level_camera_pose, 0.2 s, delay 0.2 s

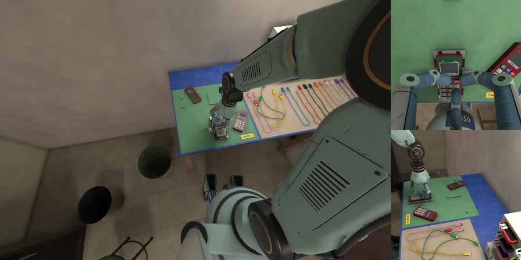R 129 563 306, 0 100 0, 94 1 -33, 21, tips 0 -17 133, 15 8 132, -18 11 136. Base. Camera 619, 0 91 41, 100 0 0
R532641326500600500594501467021t500500500i500500500m500500500 B500500500

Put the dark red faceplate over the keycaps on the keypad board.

R532640326500600500594500467022t500498502i502502503m501499499
